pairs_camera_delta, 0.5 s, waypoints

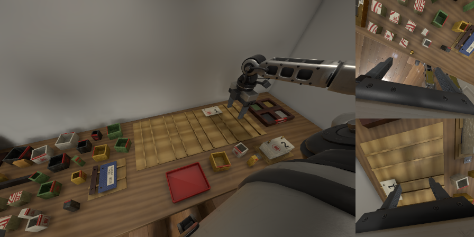R 266 -37 590, 0 71 70, 31 67 -68, 71. L -401 249 221, 0 71 71, 86 -37 36, 110. Base. Head -31 45. Camera 487, 0 -71 -71

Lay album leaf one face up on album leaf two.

R: position x=-74 y=-40 z=+76 rotation rx=+0.4 ry=+0.0 rz=+0.2 | L: position x=+0 y=+0 z=+0 | base forward=+0 left=+0 turn_left=+0.0
